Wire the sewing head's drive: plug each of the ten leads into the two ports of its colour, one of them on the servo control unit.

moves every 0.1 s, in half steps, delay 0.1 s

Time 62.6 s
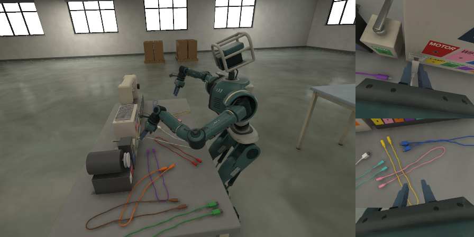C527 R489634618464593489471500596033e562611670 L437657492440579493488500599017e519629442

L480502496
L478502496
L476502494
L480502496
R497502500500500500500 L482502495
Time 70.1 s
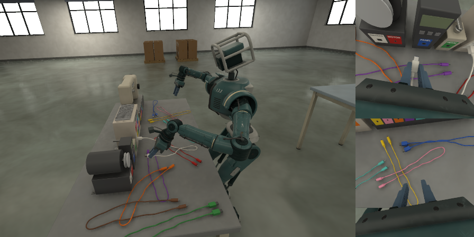C527 R489634618464593489471500596033e562611670 L460651436438579502502500600017e561619406

L489526387498480501500
L482528407498486501500
L476526436500492500500
L472522466500496500500
L478514484
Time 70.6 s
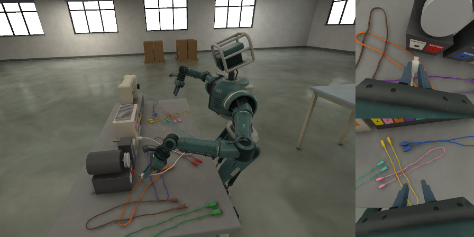C527 R489634618464593489471500596033e562611670 L456659411439579493489499599017e565619405

L488504495
L496500501
hold
hold
hold
L484500500
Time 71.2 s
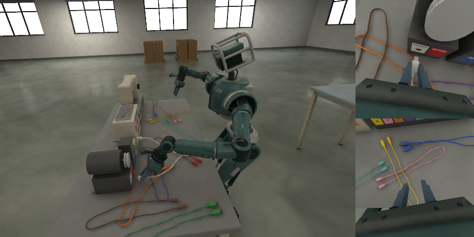C527 R489634618464593489471500596033e562611670 L453660410439579493488500599017e562621406

L470500502
L472500501
L483500499500498500500
L489500499
L489500499
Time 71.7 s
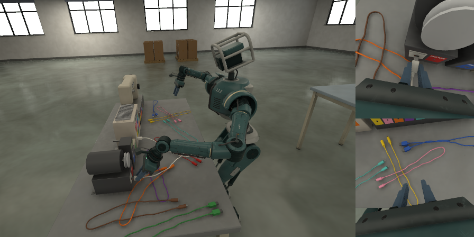C527 R489634618464593489471500596033e562611670 L448660410439579493488500599017e557622408

L487500498
L485502498
L483502499
L482502497
L476502497
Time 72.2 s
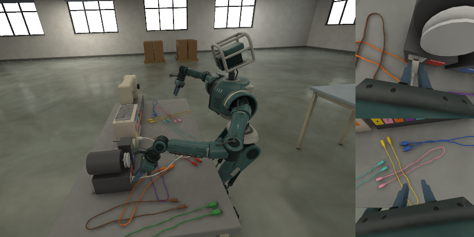C527 R489634619464593489471500596033e562611670 L446659410440579493487500599017e553623410

L476502497
hold
L482502497
L492502499
L503502500
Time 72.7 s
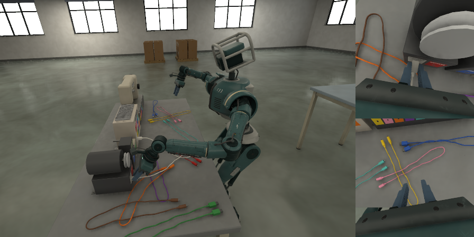C527 R490634619464593489471500596033e562611670 L445659410440580493488500599017e552623410

L504502502
hold
hold
L501502502500502500516
hold
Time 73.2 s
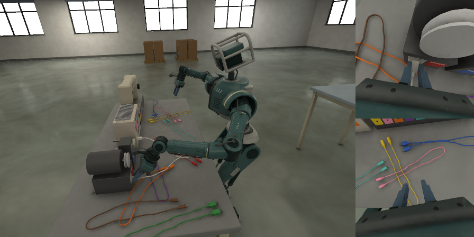C527 R489634619464593489471500596033e562611670 L445660410438578492487500599017e553623409

hold
hold
R499500498500500500496 L501498502
R495502494 L504492502
R487506488 L513482502
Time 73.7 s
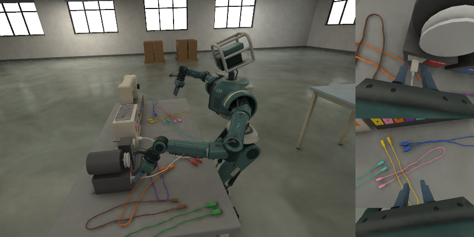C527 R489634618464593489471500596029e562611670 L446660410438578493488500599033e554623409

R465516472500498503500 L529460506500500497500e522474486
R443524454498496507500 L547440512500502494500
R429530440496494511500 L565428520501506492500
R419534433495490515500 L579426529502508487500
R417536430492488518500e429462474 L588430537502510485500
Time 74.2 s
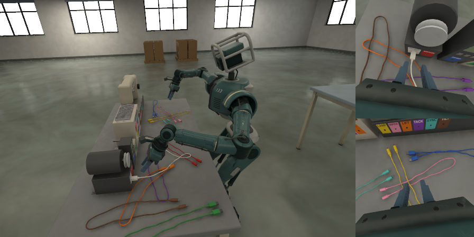C527 R473641605458590486467500594029e548597667 L460643415443582495491500600033e564614404

R417536430492486521500 L595440541501510483500
R419538430492486521500 L601450545501512483500
R422538433492486518500 L603460545503512482500
R431544443493490514500 L606470545501510483500
R445548455495492512500 L605480546500510484500
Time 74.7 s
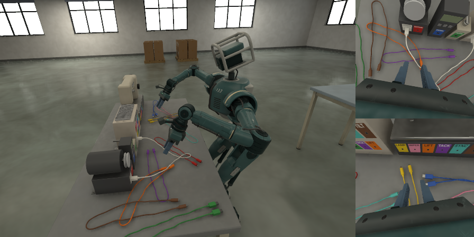C527 R452652587448581474456500590029e529592657 L488631426456590500501500600033e579607402

R465544472e462504475 L598494542501508486500
R480536486e476500481 L586504537502506490500
R489522494e488504492 L565510528
R496510498498500501500e496506498 L543512518500502497500
L523510511
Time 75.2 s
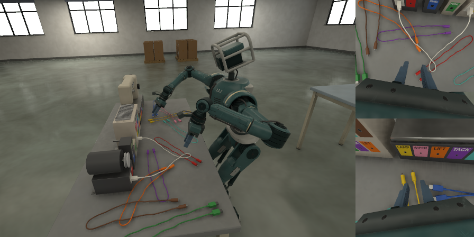C527 R446660583446579472454500589029e522593653 L508631435462592502506500600033e592602402

R498502501 L511506504
L503502500
hold
hold
R492504494
R484512488
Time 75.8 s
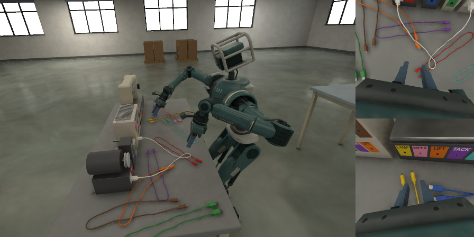C527 R446661583445579472454500589029e522593652 L510633435463593502506500600033e596600403

R474522480500498500500
R468532475
R473538481500498500500
R484536490
R495524497
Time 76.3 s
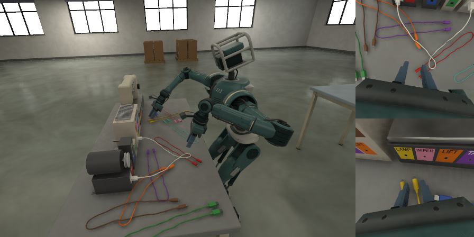C527 R440667578446579471453500588029e515595647 L510633435463593502506500600033e596600403

R499512498500500500471
R500504500
R500502500
hold
hold
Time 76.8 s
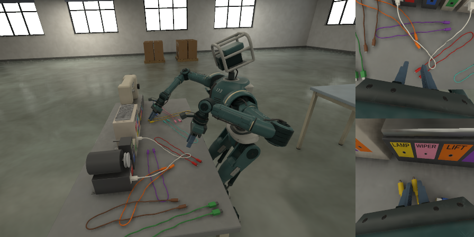C527 R439671577446579471453500588013e513597646 L510633435463593502506500600033e596600403

hold
hold
R500492500
R502478496
R504448478500502500500e500470494
R507424457500506500500e493460483
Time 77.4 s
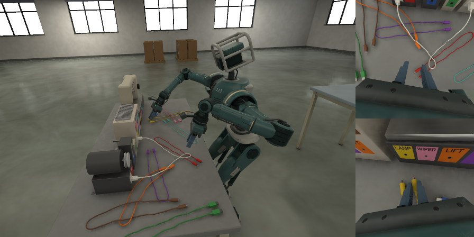C527 R439665576446579471453501589012e514594645 L510633436463593502506500600033e596600403

R513422424500510500500e476458460
R516432398500514500500e460460437
R519450382500520500500e449464412
R522470374500522500500e446472393
R522484371500522500500e448482381
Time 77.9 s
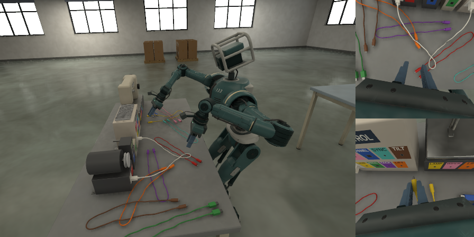C527 R443650552442579479466500594012e506585632 L510633435463593502506500600033e596601403

R521496372500522500500e456492371
R522506374498520501500e467500366
R521516375498518501500e477512365
R508524389500514500500e488522377
R496530408499510498500e495530395
